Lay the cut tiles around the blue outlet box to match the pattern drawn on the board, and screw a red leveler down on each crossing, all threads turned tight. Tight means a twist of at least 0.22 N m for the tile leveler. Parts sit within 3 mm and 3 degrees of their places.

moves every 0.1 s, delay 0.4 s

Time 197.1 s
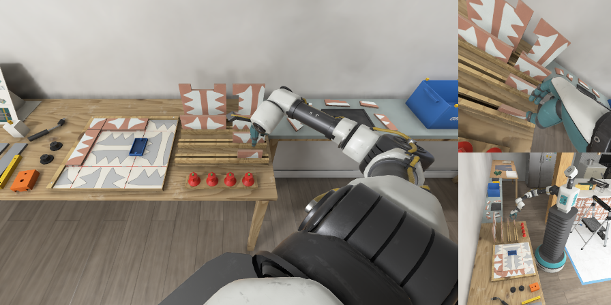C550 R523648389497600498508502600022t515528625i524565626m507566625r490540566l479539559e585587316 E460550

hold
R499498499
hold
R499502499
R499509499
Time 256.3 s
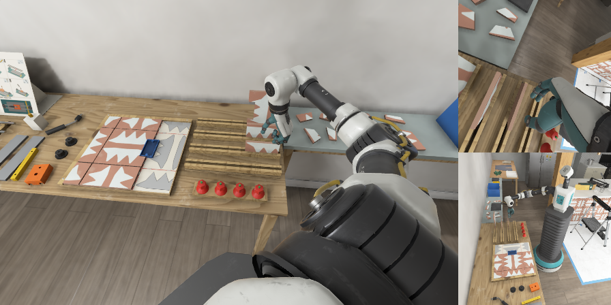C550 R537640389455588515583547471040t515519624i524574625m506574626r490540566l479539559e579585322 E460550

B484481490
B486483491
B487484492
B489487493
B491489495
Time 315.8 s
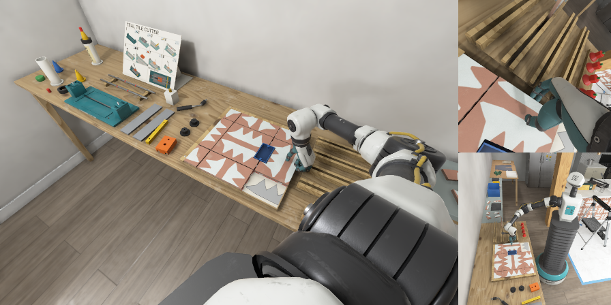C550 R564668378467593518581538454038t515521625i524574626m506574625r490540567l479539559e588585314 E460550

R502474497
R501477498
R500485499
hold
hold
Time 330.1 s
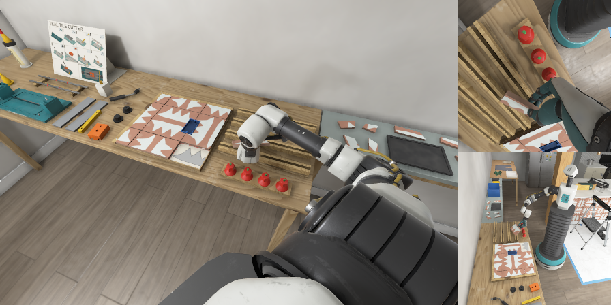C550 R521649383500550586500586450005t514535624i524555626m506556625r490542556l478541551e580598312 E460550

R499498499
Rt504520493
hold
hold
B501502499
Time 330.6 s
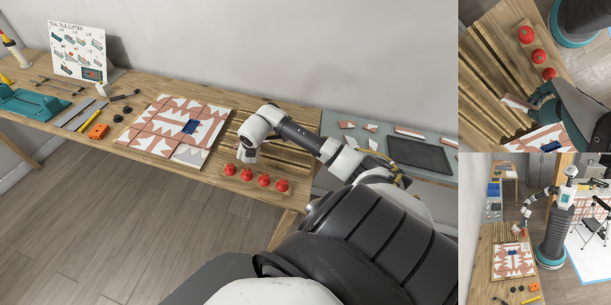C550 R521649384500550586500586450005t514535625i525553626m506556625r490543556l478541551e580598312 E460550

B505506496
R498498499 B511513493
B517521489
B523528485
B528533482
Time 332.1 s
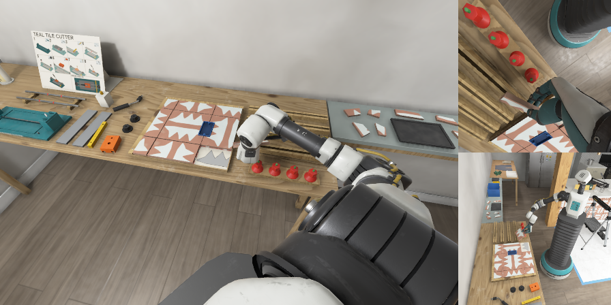C550 R520649384500550586500586450005t515535625i525554626m506556625r490543556l478541551e582598313 E460550

B540547473
B537543475
B533539478
B528534482
B523527485
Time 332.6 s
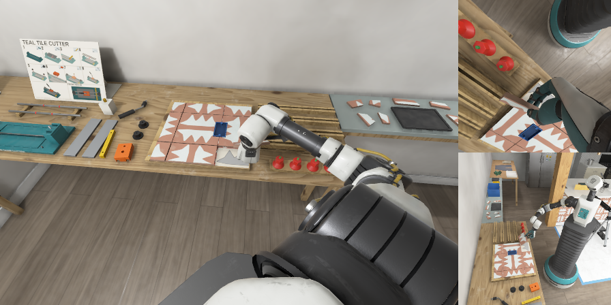C550 R521649384500550586500586450005t515535625i525554626m506556625r490543556l478541551e584598313 E460550

Rt505521492i496488495 B518521488
B512514492
B505507497
hold
hold
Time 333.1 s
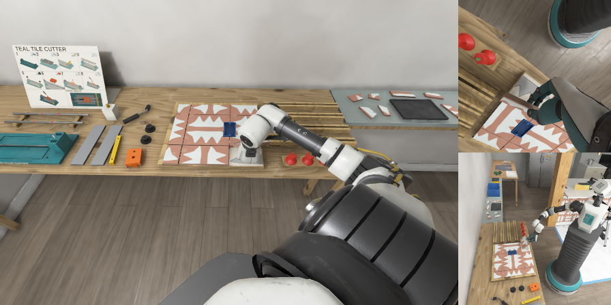C550 R522649384500550586500586450005t515535625i525554626m506556625r490543556l478541551e583598312 E460550

hold
hold
hold
hold
hold
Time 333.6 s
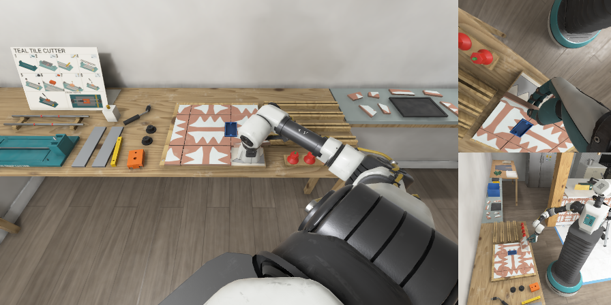C550 R521649384500550586500586450005t515535625i524554626m506556625r490543556l478541551e580597312 E460550

hold
R499504498501502503500
R497510497501503505500
R495513496500504506500
R495512497500504506500
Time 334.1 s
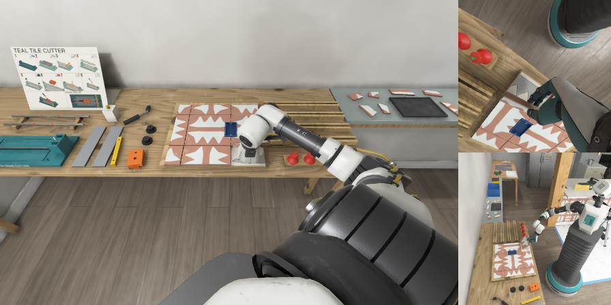C550 R521649384500550586500586450005t515535625i524554626m506556625r490543556l478541551e580598312 E460550

R497507498
R499502498501501502500
hold
hold
hold
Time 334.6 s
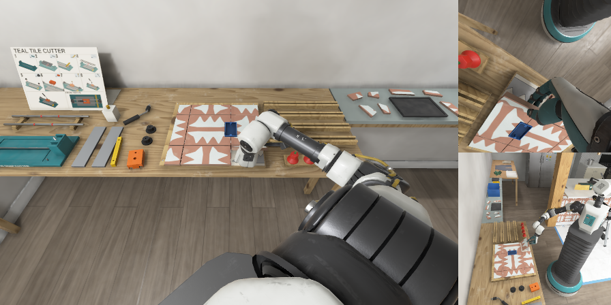C550 R519655383501551586490586450005t515535625i524554626m506556625r490543556l478541551e580600310 E460550

R498501503500501500500
R497505506500502500500
R497508504t506522491m499494497
R499509498
R500511493
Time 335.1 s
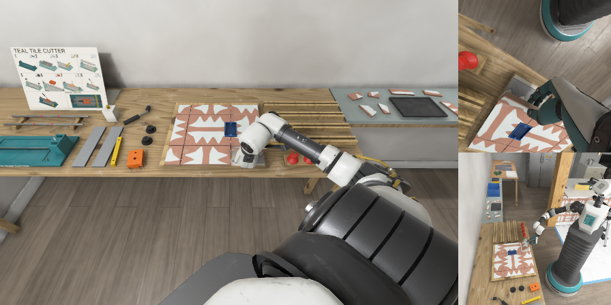C550 R519655383501550587489586450005t515535625i524554626m506556625r490543556l478541551e580600309 E460550

R500514490499500499500t504516494i497491496m500495498
R500512493494499499500t501505499i499497499m500498499
R500507498488498498500t500498501i500501500m500500499
R499502501484497497500t500495500i500502499m500502499
R499502502483497497500t501494500i500504500m500504500
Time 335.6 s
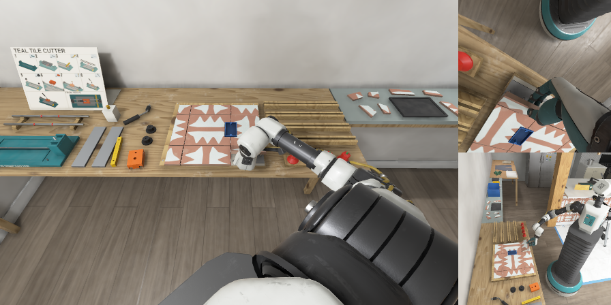C550 R519661383502550586488586450005t515536624i524554626m506557625r490543556l478541551e577604308 E460550

R499502502482496498500t501493500i500509499m500507500r500498503l500500503
R499503501482496498500t500496500i500509499m500507500r500497504l500499503
R499503501482496498500t500499500i499507499m500505500r500498506l501498506
R500502501482496498500t500499500i499505499m500505500
R499500500484498499500i499503499l500500503
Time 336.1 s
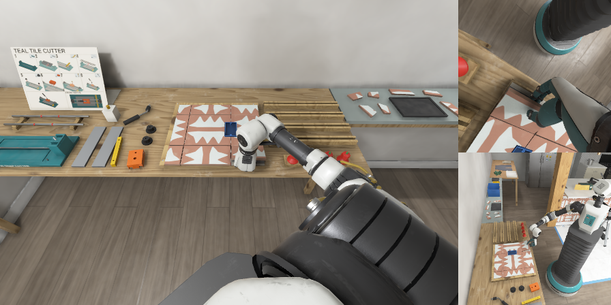C550 R519665382501568573494573432015t515531625i525560626m506562625r490543556l478541551e571607310 E460550

R499498498486499499500t500497500i499503499m500504499r500500502l500500502
R500498497488500499500i499501500m500501500r500500502l500500502
R500497497490500500500t500496500i499502500m500501500r500500502
R500498498491500500500i499500500r500500502
R500498497492500500500i501498501m500499500
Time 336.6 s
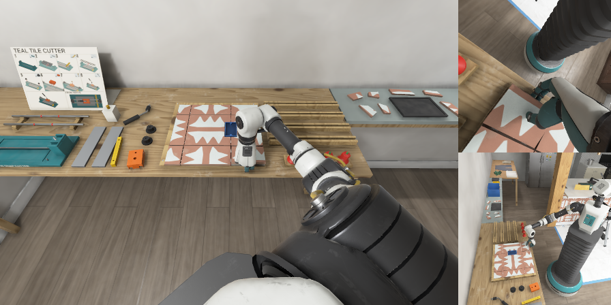C550 R519668382499587549500549413029t515527625i524571625m506571625r490540563l478540557e560608317 E460550

Rm500498500
hold
R500498500502500500500
R499498501504500500500
R500498503
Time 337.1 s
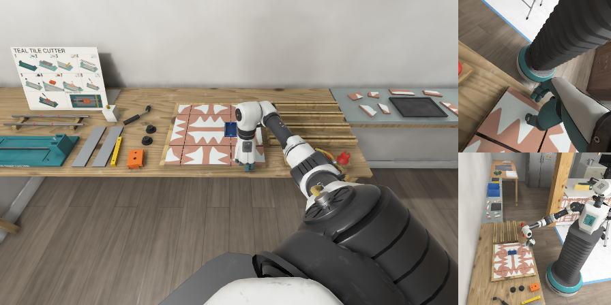C550 R519668380499594534501534406034t515523625i523572625m506572625r490540566l479539559e553606321 E460550

R500498503
hold
R500498500
R500493495501500500500
R500486490503500500500i500499500
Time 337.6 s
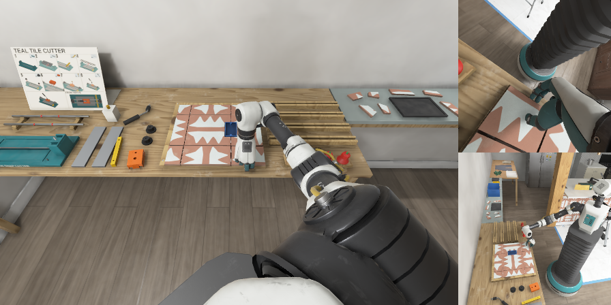C550 R519668382499593537501537407033t515523625i524571626m506571625r490540566l479539559e553606321 E460550

R500479489505500500500
R499474491506500500500
R499473493506500500500
R499477494505500500500
R499486496
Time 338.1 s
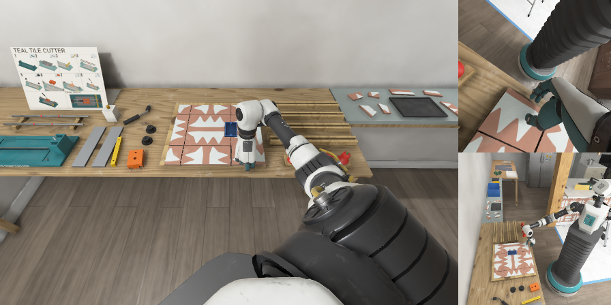C550 R519665380499592539501539408032t515523625i524570626m506570625r490540566l479539559e556606320 E460550

hold
hold
hold
hold
R503499504502492500500t500498500i500502500m500502500
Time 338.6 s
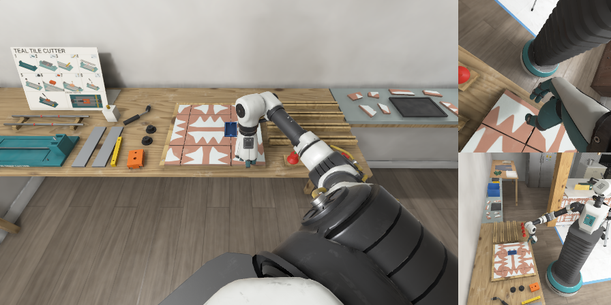C550 R519655378499589546501546411032t515523625i524570626m506570625r490540566l479539559e563604319 E460550

R506500509503482499500
R511502515503470499500
R512503517502463499500
R515503518501457498500
R515502517501455497500
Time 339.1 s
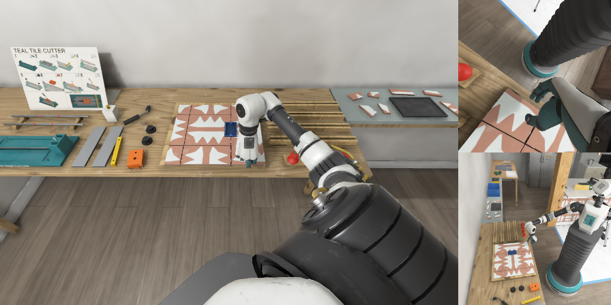C550 R520655379496588547507547412034t515522625i524571626m506571625r490540566l479539559e564604319 E460550

R517502515500453495500
R518502513498453495500
R519502510496454494500
R519503509495456493500
R516508505496463494500
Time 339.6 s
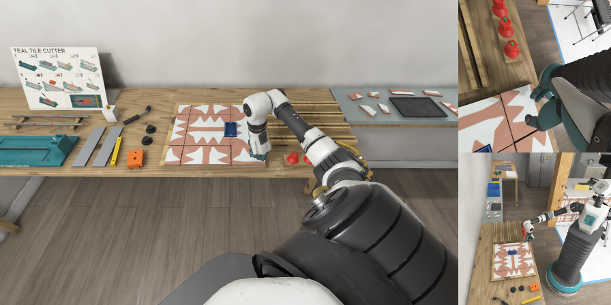C550 R525657388468587537562549438036t515521625i524572626m507572625r490540566l479539559e566601320 E460550

R513513503496473495500
R507518500498485497500
R502519499499494499500
R497514499
R495506499
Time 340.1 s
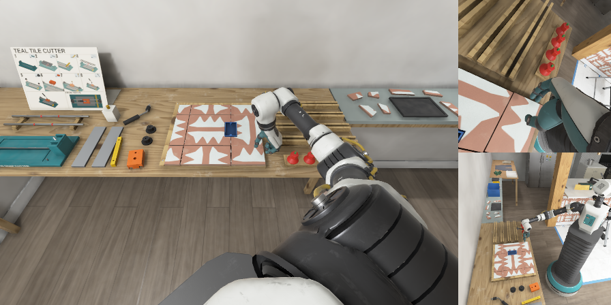C550 R534661391461592504592539493036t515521625i524572626m507572625r490540566l479539559e567598321 E460550

R494500499
R494499499
R494498499
R494498499
hold
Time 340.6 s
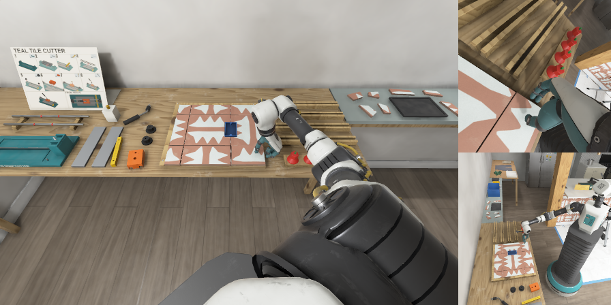C550 R534668391462593499593538500036t515521625i524572626m507572625r490540566l479539559e565601320 E460550

R498497499
R503493499
R508487499
R509480499
R506475498
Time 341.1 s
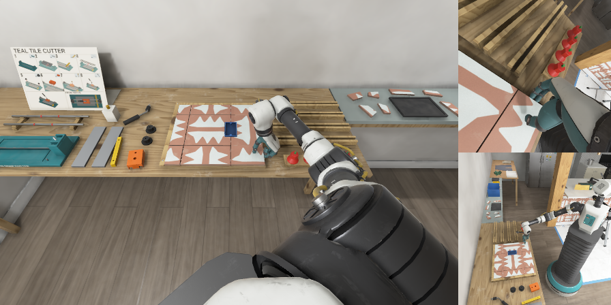C550 R532668391463593499593537500037t515521625i524573626m507573626r490540566l479539559e563602321 E460550

R503473499
R501477499
R499485499
hold
hold
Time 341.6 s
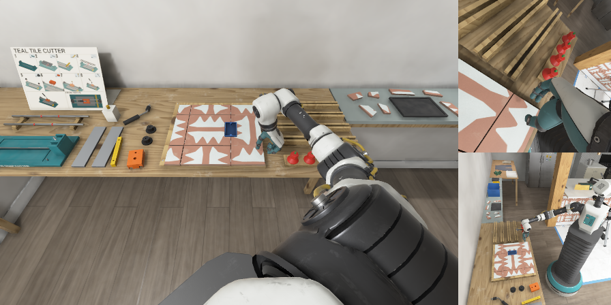C550 R535660391462593500593538500036t515521625i524572626m507572625r490540566l479539559e567598321 E460550

hold
R509496499499505500500t500498500i500502500m500502500
R519492498499511499500
R531488496498518499500
R540486494497523498500
R551486493496530498500
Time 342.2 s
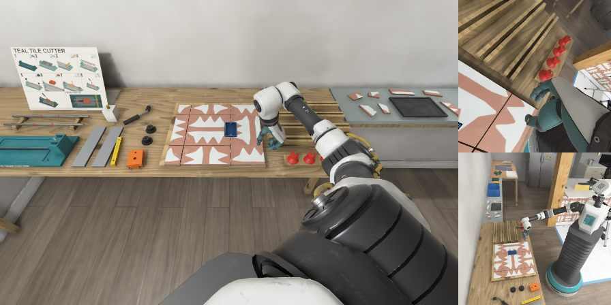C550 R535655391463593499593537500036t515521625i524572626m507572625r490540566l479539559e569596322 E460550

R559487492497536497500
R562493491498539496500
R561499491499539495500
R553505491499535495500
R543510493500529495500
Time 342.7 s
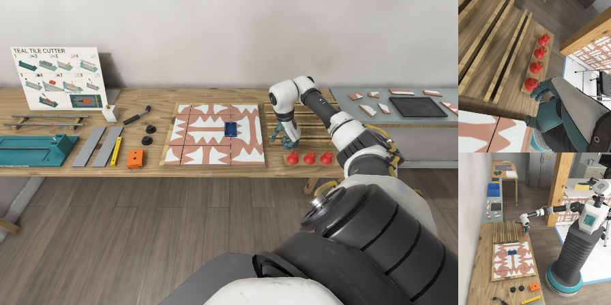C550 R552651390466594507588535468040t515520625i524574626m507574625r490540566l479539559e577588322 E460550

R527517494500518497500
R513520496500509498500
R503514498500503499500
R499504499
hold
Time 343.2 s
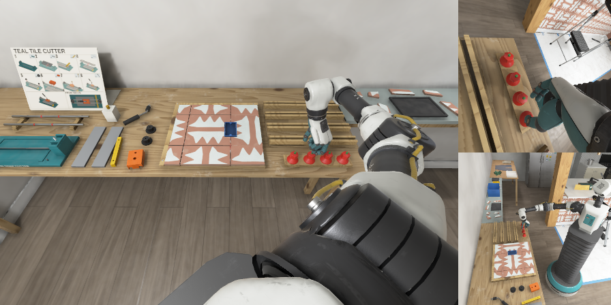C550 R580652388483596522555528421040t515520625i524574626m507574625r490540566l479539559e583580321 E460550

hold
hold
R499503498
R499509498
R499512499
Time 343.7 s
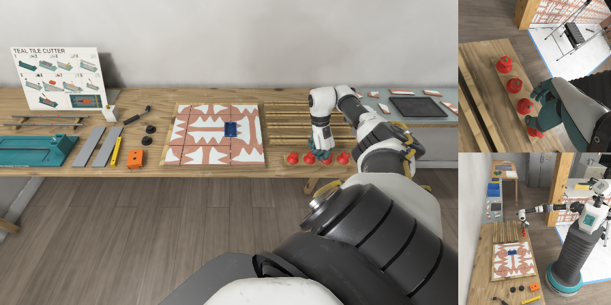C550 R584658387486596523549527417040t515520625i524574626m507574625r490540566l479539559e581583321 E460550

R499512499
R499511498
R499509498t500506500i500494500m500495500
R499506499
R499503499t500506500i500494500m500495500
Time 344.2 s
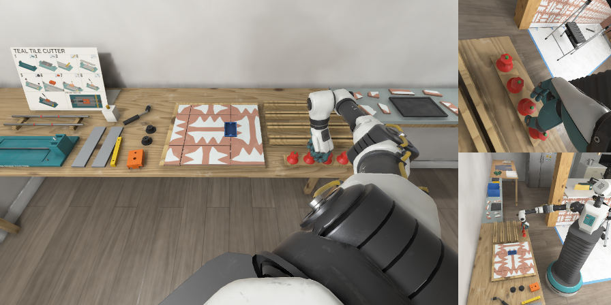C550 R584662387486596523549527417040t515520625i524574626m507574625r490540566l479539559e580585322 E460550

Rt500505500i500494500m500494500
Rt500505500i500494500
Rt500502499i500498499m500499499
Rt501508498i499497499m500498499r500500499
Rt501513496i499495498m500496498r500500497l500500497
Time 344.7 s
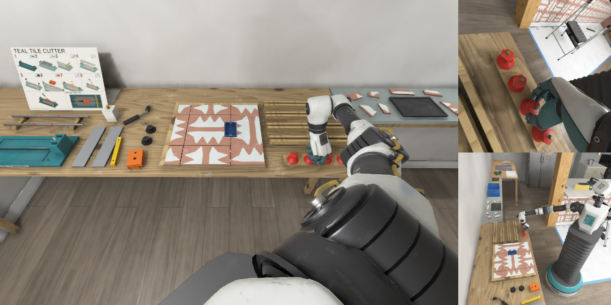C550 R584666387486596523549527417029t515525625i524568626m507569626r490540566l479539559e577587322 E460550

Rt501514496i499493498m499494498l501500497
Rt501513497r500500497
Ri499492498m499493498r500500497l501501498
Rl500500498
R500492498r500500497l500500498
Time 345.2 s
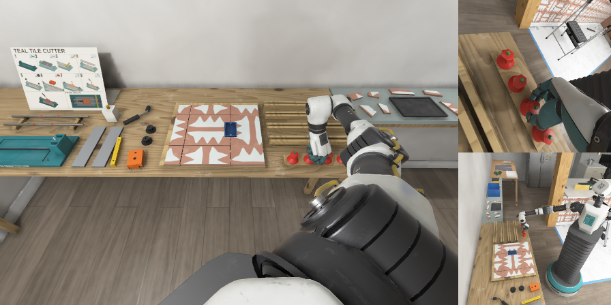C550 R584666387486596523549527417025t515527624i524567626m507568625r490540564l478539558e577587322 E460550

R500481498i499494499r500500497l500500498
R500469499
R499461498r500501498l500501498
R496459500501495502500
R491463504501485504500
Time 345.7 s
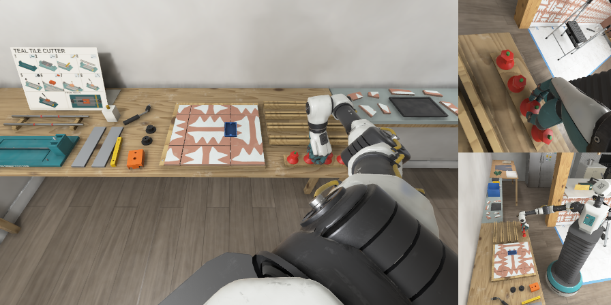C550 R584665387486596523549527417024t515528624i524565625m505567625r490540560l479540554e577587322 E460550

R483473509502472507500m501493497r499501499l500501499
R475482513503459509500
R470489514504450509500
R469492513504446508500i498494498r500501499
R469494510504446507500
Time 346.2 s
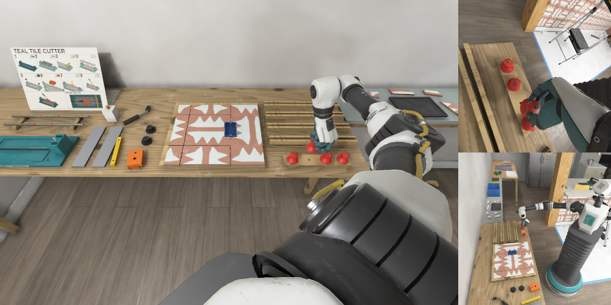C550 R582648389480595522558530425024t515528624i524565626m506567626r491541557l479541552e585577321 E460550

R469495508504446505500
R469499505505446503500
R470502504506445501500
R472505502506447499500
R473508502506447497500
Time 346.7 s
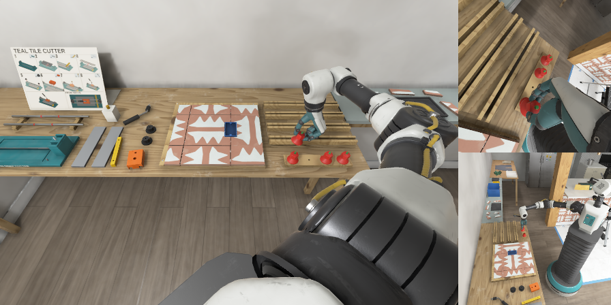C550 R567643394456590498590544496024t515528624i524565625m507567625r490542556l478542551e588572321 E460550

R474510501507448495500
R475512501508449494500
R479511500508456494500
R484509500507465495500
R490505500505478496500
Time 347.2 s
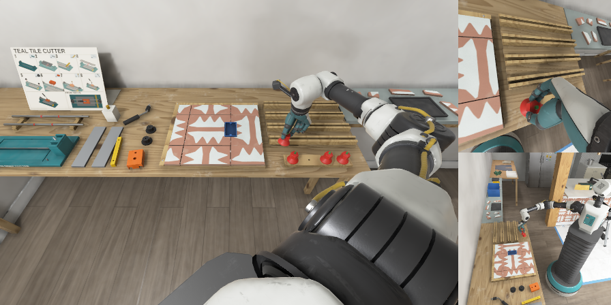C550 R553646395472591470555540574024t515528624i524565625m507567625r490542556l478542551e587574320 E460550

R495502499502489498500
hold
hold
hold
Rt499512497m500494498r500501499 B501500501
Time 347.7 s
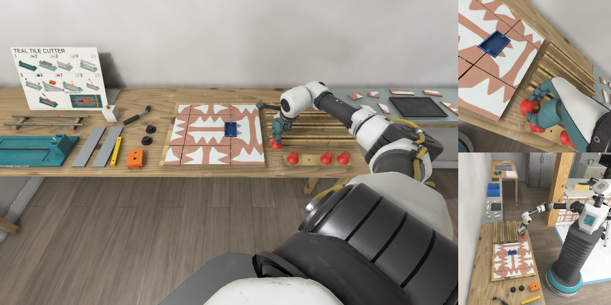C550 R546652396499596472504528596024t515528624i524565625m507567625r490542556l478542551e586580318 E460550

B506504509
B515512524
B526521540
B535529554
R491498502500500499500 B540533562
B542535566
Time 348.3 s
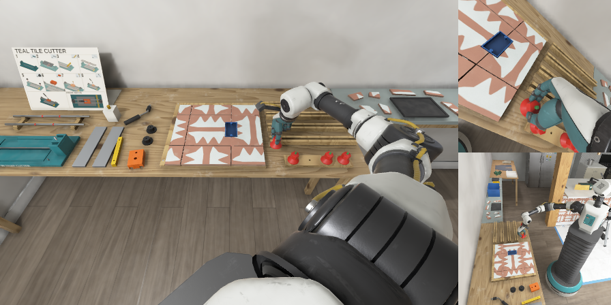C550 R546652396499596472503528596024t514528624i524565625m507567625r490543556l478542551e585581319 E460550

B541534564
B535529555
B527523543
B517515528
R505498497t502512497
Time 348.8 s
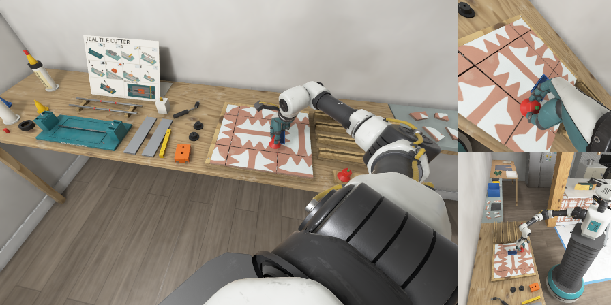C550 R545652395499596472503528596024t514528624i524565625m507567625r490543556l478542551e586581318 E460550

hold
hold
hold
hold
Rt500510498i499495499
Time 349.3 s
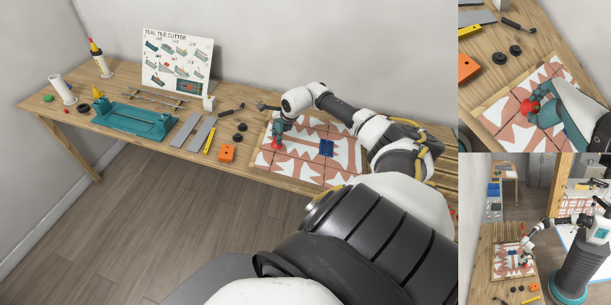C550 R548651395500596472503528596024t514528624i524565625m507567625r490543556l478542551e589580318 E460550

Rt500508498i500496499m500495498
hold
hold
R500505499500498500500
R499512499500496500500
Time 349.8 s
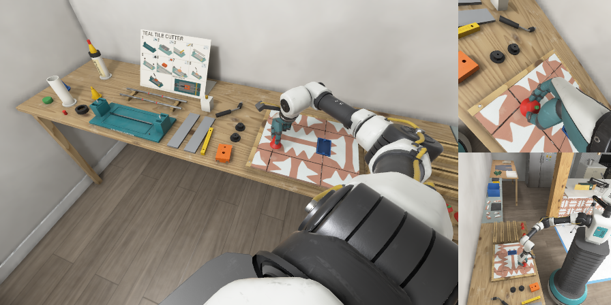C550 R546652395499596472503528596024t515528624i524565625m507567625r490543556l478542551e586580318 E460550

R498517498500495500500
R498516499500495500500
R499510499
R500503499501499500500t500509498
Rt500510498
